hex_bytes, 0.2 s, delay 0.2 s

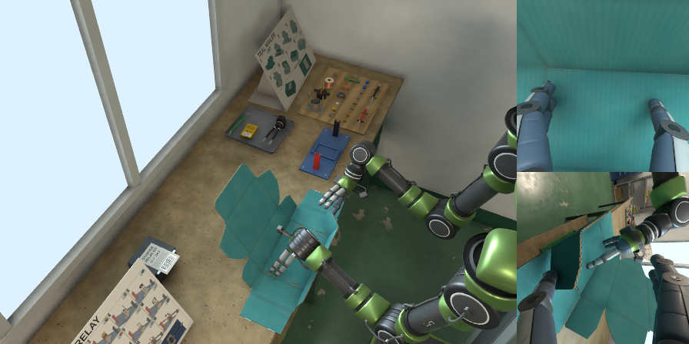R 235 1338 1015, -61 37 -70, -25 -93 -27, 126, tips 0 -76 145, 12 75 147, -12 74 147. L 90 1425 896, -35 92 16, 48 3 88, 126, tips 0 75 145, 12 -74 147, -12 -74 146. Base. Camera 2243, 0 75 67, 100 0 0

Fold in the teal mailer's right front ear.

86F86B95F80080080000080080080080080080080080080080080080080080080010F800800800800800800800800800800800800
